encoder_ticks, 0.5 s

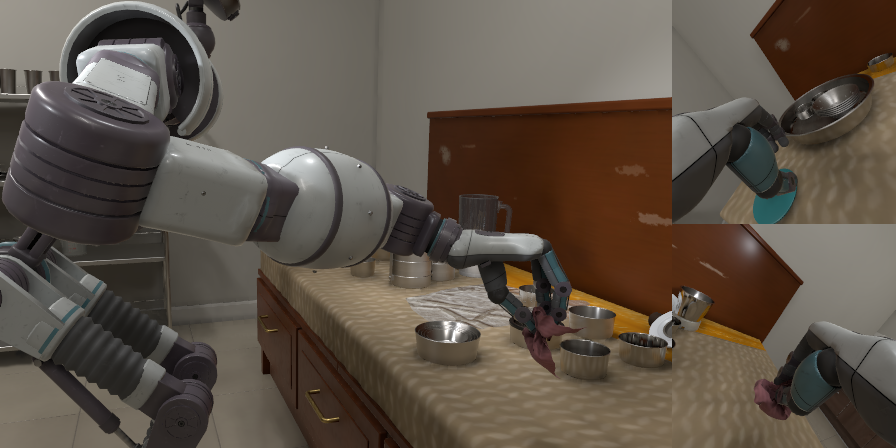R joints 40 78 -26 126 -3 -60 89, 689 -473 756, 47 -18 -86, 81 -31 51, 0, tips 19 39 152, 29 57 153, 6 58 153. L joints 1 37 45 113 19 -49 36, 475 795 690, 28 28 -92, -66 -64 -40, 46, tips 21 -25 153, 30 -91 154, 6 -91 154. Torso joints 288. Base. Camera 278 -1213 1012, 14 98 -16, 99 -14 1
2499,2936,1748,3480,2015,1361,3065,0,19,39,152,29,57,153,6,58,153,2061,2471,2559,3331,2259,1490,2460,46,21,-25,153,30,-91,154,6,-91,154,288,0,0,2048

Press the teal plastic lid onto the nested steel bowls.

2499,2937,1749,3480,2015,1361,3065,0,24,65,144,28,42,146,7,52,149,2115,2500,2587,3203,2225,1486,2484,46,21,-25,153,30,-91,154,5,-92,154,288,0,0,2048
